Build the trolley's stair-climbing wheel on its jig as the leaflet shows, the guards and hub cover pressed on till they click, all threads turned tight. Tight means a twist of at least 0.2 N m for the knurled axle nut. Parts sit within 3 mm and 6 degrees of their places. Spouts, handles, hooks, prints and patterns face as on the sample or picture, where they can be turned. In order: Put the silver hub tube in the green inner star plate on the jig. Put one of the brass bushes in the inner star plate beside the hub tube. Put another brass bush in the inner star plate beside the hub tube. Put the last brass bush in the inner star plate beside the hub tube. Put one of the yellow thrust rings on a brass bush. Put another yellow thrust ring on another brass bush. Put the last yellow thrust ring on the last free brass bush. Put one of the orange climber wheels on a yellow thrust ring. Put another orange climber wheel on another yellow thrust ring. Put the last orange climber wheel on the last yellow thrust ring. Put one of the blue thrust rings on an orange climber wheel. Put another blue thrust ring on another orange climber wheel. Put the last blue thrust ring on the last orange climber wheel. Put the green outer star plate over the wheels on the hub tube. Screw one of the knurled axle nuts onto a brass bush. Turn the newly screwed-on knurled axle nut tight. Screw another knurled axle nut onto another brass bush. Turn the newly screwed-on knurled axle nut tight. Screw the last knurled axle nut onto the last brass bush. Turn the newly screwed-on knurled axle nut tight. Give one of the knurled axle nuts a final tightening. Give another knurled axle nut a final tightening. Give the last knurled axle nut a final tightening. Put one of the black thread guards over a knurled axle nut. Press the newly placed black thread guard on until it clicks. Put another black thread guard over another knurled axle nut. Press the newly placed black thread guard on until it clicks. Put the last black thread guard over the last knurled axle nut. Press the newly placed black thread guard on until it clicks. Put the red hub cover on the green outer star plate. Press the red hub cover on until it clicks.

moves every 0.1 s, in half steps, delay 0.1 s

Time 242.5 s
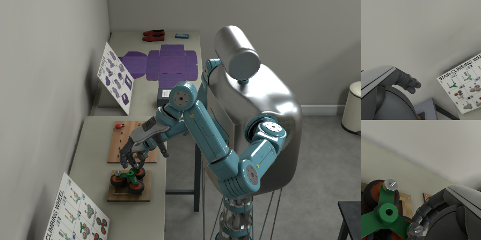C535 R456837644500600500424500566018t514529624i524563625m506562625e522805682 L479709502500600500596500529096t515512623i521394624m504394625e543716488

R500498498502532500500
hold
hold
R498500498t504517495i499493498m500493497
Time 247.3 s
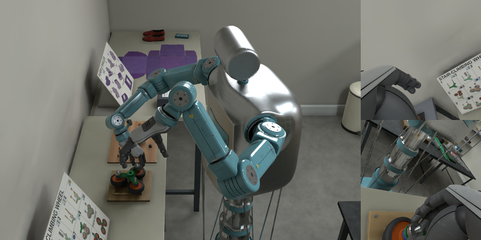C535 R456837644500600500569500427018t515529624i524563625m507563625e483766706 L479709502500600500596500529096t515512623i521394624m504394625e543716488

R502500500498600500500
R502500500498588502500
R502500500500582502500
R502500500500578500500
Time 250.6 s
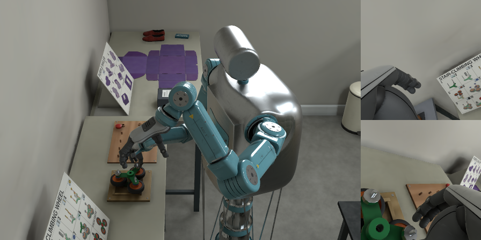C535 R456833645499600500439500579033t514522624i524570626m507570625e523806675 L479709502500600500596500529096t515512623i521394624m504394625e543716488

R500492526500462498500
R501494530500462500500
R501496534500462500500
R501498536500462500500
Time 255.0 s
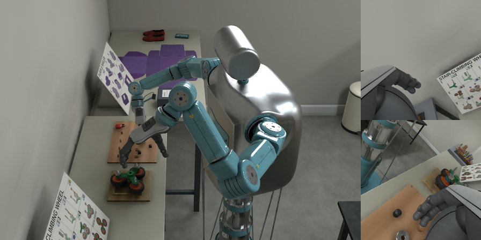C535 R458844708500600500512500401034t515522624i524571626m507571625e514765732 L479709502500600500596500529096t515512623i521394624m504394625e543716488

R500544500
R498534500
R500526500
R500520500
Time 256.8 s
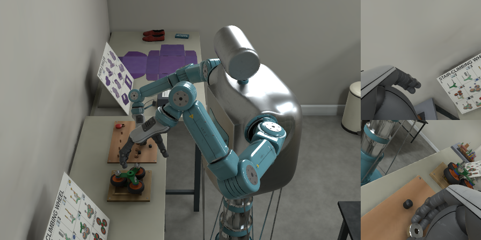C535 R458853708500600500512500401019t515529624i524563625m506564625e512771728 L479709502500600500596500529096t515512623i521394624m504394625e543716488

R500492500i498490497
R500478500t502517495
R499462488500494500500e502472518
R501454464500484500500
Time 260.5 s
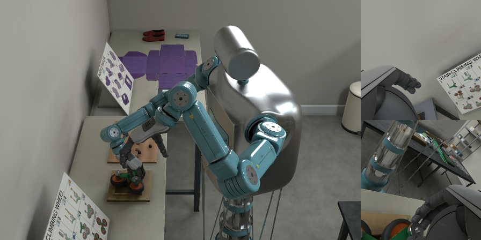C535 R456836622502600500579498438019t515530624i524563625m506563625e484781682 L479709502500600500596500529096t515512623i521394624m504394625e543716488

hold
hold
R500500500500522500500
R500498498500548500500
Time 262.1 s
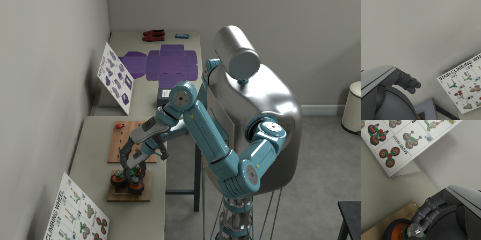C535 R456836621498600498401498489018t514529624i524562625m506563625e527806681 L479709502500600500596500529096t515512623i521394624m504394625e543716488

R498500498502614500500e470500412
R498500500502612502500
R500498498502612500500e474486390
R500498498502606498500e459476405
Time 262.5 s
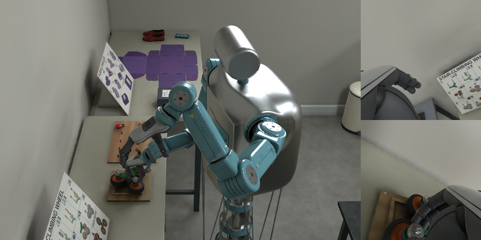C535 R456836621497600500424498566018t514529624i524562625m506563625e522805660 L479709502500600500596500529096t515512623i521394624m504394625e543716488

R500498498502566500500
R500498498502524500500
hold
hold
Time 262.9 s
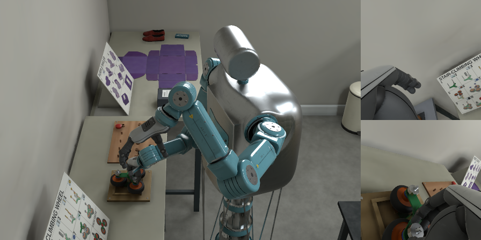C535 R456836621498600501447498585018t513529624i524562625m506563625e518803653 L479709502500600500596500529096t515512623i521394624m504394625e543716488

R500498500500500498500t504514496i499493498m500495498
R500498500498496496500t501505499i499498499m500498499
R500498500498470496500t500499500i500501500m500501500e491506537
R500500500500442498500i500501500m500501500
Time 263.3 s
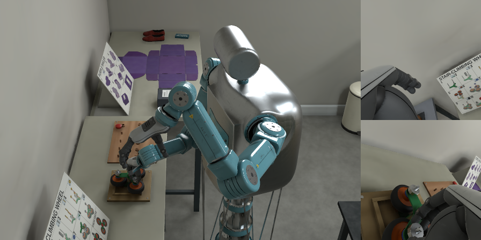C535 R456836621500600500440500580021t514528624i524563625m506564625e518803656 L479709502500600500596500529096t515512623i521394624m504394625e543716488

R500500500500416500500t500498500i500501500m500502500
R500500500500398498500t500498500i500502500m500502500e497502613
R500500502500388498500m500502500
R502502502500388498500t499498500i500502500
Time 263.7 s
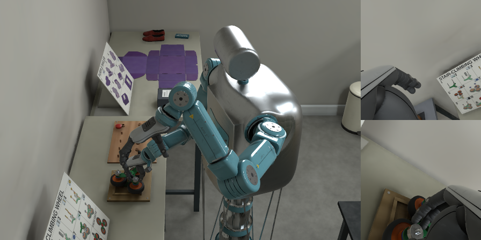C535 R456836621500600501402500522025t514525624i524565625m506566625e517803678 L479709502500600500596500529096t515512623i521394624m504394625e543716488

R502502500498388500500e467460622
R502502500498388498500t500501500i500502500m500501500
R500500502500388498500t501501500i500502500
R500500500500388498500i500502500m501501500
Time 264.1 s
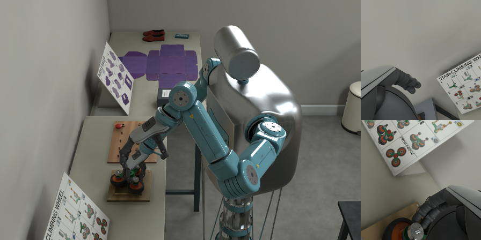C535 R457836621500600501418501443027t514525624i524567625m506567625e508793701 L479709502500600500596500529096t515512623i521394624m504394625e543716488

R498500500498392498500t501500500
R498500502498396498500t501500500
R496500502498398498500m500501500e426432503
R496498502500398498500
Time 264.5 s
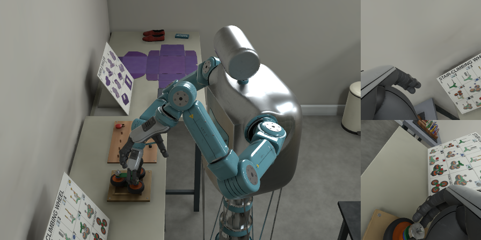C535 R457837621499600501481501402028t515525624i524568625m507568625e494779707 L479709502500600500596500529096t515512623i521394624m504394625e543716488

R494498501500398498500
R498498498498392498500
R498498498498388498500
R500498498500386498500
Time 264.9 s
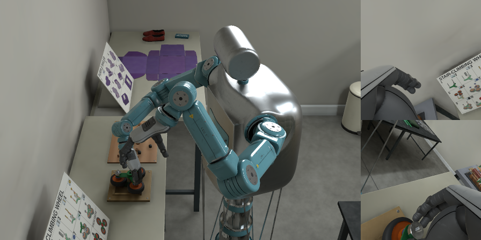C535 R456836622500600500556500417028t515525624i524568625m506569625e483775694 L479709502500600500596500529096t515512623i521394624m504394625e543716488

R500498498500388500500
R500500500502388500500e462474395
R500500500502388500500
R498500500502388502500
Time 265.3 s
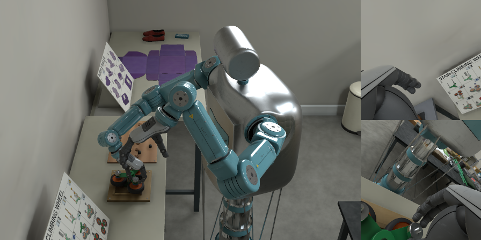C535 R456836621500600499599499485028t515525624i524568625m506569625e475770673 L479709502500600500596500529096t515512623i521394624m504394625e543716488

R498500500502416502500
R498500500502460500500
hold
hold
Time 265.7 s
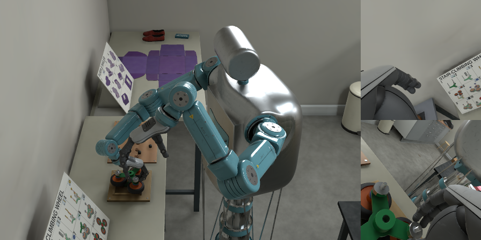C535 R456836621501600500597499523028t515525624i524568625m506569625e474768664 L479709502500600500596500529096t515512623i521394624m504394625e543716488

hold
R500500500500500502500t500504500i500495500m500495500
hold
Rt500504500i500495500
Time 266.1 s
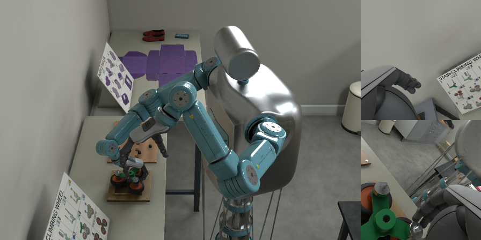C535 R456836621500600500597500522023t515528624i524565625m506566625e474768664 L479709502500600500596500529096t515512623i521394624m504394625e543716488

R500500500500504500500t500499500i500499500m500499500
R500500500500528500500t501506499i499497499m500497499
R500500500500558500500t502514496i499493498m500494497
R500502500500586500500t502519494i498491497m500491496e509512570
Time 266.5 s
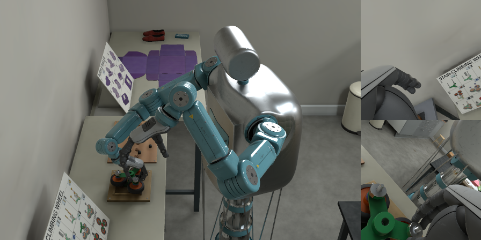C535 R456836621500600500600500502020t515529624i524564625m506564625e475770668 L479709502500600500596500529096t515512623i521394624m504394625e543716488

R500502500500604502500
R502500500500610500500t502518494i498490497m499492497
R502500500498612500500t502517495
R500500500498612500500
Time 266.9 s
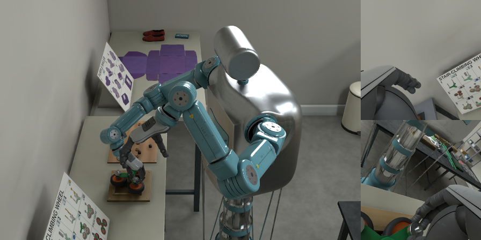C535 R456836622499600501572501430018t515530624i524563625m506563624e480774689 L479709502500600500596500529096t515512623i521394624m504394625e543716488

R500500500498612500500
R500500500498610500500
R502500498498606500500e558522559
R502500496498606500500e575554531
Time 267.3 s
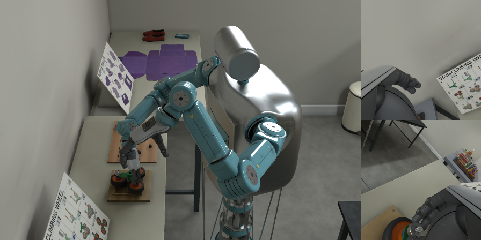C535 R456836622499600501500501400018t514530624i523563625m506563624e491777705 L479709502500600500596500529096t515512623i521394624m504394625e543716488

R500500498498608500500e581568506
R500500498498610500500
R500500498500612500500
R498500498500614500500
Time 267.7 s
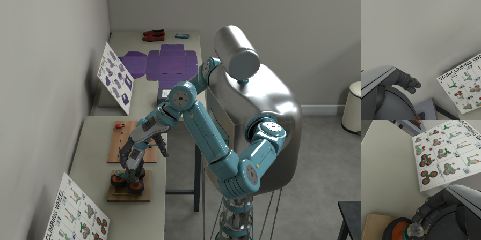C535 R457836622500600500429500430018t514530624i523563625m506563624e507791703 L479709502500600500596500529096t515512623i521394624m504394625e543716488

R498500498500614502500
R498500498500614502500
R498500500500614500500
R498500500502614500500e519526380
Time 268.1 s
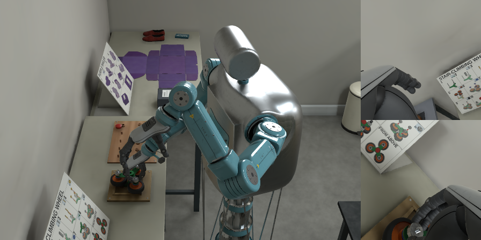C535 R456836622500600499400500505018t514529624i523563625m506563624e519804682 L479709502500600500596500529096t515512623i521394624m504394625e543716488

R498500498502614500500
R498500498502612500500
R500500500502610500500t503519494i499492498m500494498e489486385
R500500500502576500500
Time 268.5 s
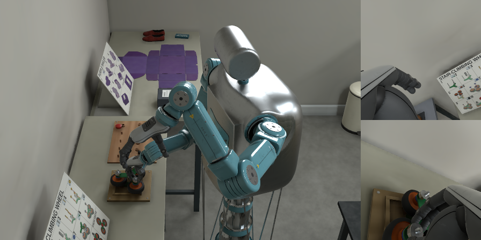C535 R456836622499600499436500577018t514529624i523562625m506563624e519804657 L479709502500600500596500529096t515512623i521394624m504394625e543716488

R500498498502532500500
hold
R500500500
Rt503516495i499493498m500494498
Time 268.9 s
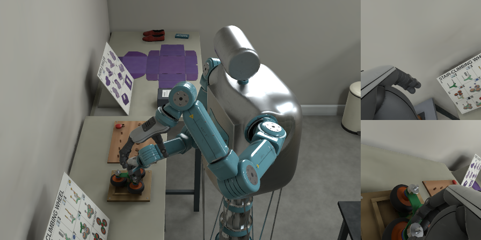C535 R456836622498600500448499585018t514529624i524562625m506563625e518803653 L479709502500600500596500529096t515512623i521394624m504394625e543716488

Rt501507498i499497499m500498499
R500500500500496498500t500499500i500501500m500501500
R500500500502472498500t500499500e493504531
R500500498502442498500t500499500i500502500m500502500
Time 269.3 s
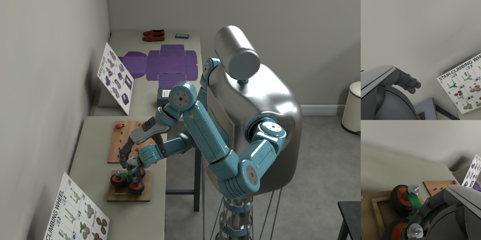C535 R456836622499600500441499581022t513527624i524563625m506564625e518803656 L479709502500600500596500529096t515512623i521394624m504394625e543716488

R500502498502414498500t500499500i500503500m500503500
R504502500502396496500t500499500i500504500m500503500
R504502500502388498500t499499499
R504502498500384498500
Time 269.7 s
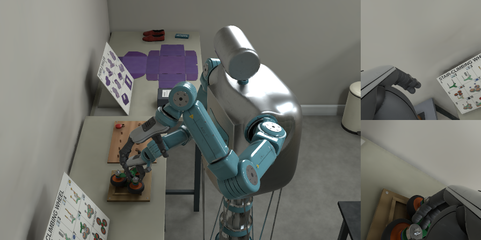C535 R456836622499600501403499525027t514524624i524567625m506567625e518804677 L479709502500600500596500529096t515512623i521394624m504394625e543716488

R502502498500384498500
R504502498502384498500t500501500i500501500
R504502498502386498500t501501501m500501500e439432598
R502502500500386496500i500501500
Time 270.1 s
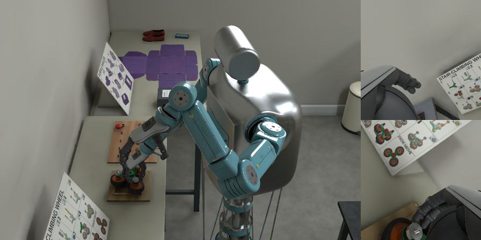C535 R456836621499600501416499445028t514525624i524568625m506567625e509794700 L479709502500600500596500529096t515512623i521394624m504394625e543716488

R500502502500390496500m501501500
R500500502500394498500t501500500
R500500500500396498500
R498500500500396498500e430446481
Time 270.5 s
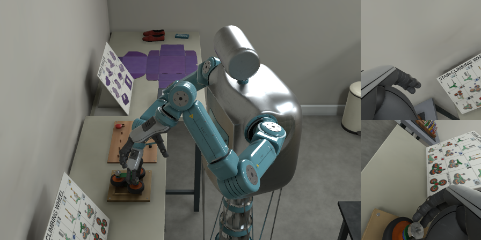C535 R457837622499600501479501402028t515525624i524568625m507568625e495780707 L479709502500600500596500529096t515512623i521394624m504394625e543716488

R498498500500394498500
R498498500500392498500
R500498498500388496500
R500498498500386496500
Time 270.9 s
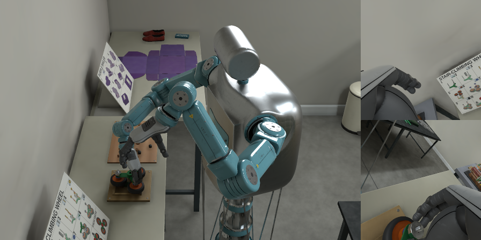C535 R456837622499600501554501416028t515525624i524568625m507568625e483775694 L479709502500600500596500529096t515512623i521394624m504394625e543716488

R500498498500386498500
R500498498502388500500
R500498500502388500500
R500498500502388500500
